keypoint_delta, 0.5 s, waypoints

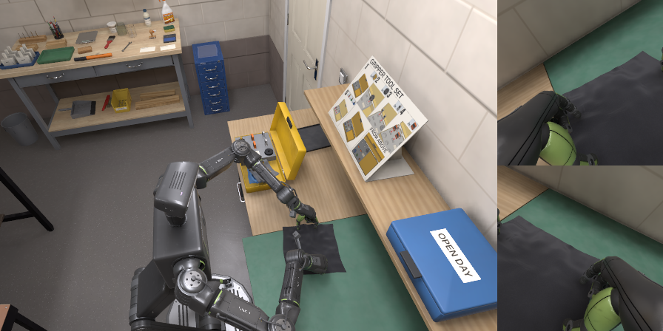R 214 1365 662, -4 98 22, 100 3 6, 40, tips 15 9 124, 15 84 126, 7 44 74, -10 40 66, -21 39 60. L 204 1362 855, 0 98 -22, -100 -2 -6, 41, tips 15 -9 125, 15 -85 125, 6 -44 74, -10 -40 67, -22 -39 60. Base. Camera 1397, -4 73 68, 100 6 0

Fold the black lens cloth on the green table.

R503510502496500499505500499t500500500i500500500m500500500r500500499l500500500 L508511500495500500504500501t500500500i500501499m500500500r500500500l500500500
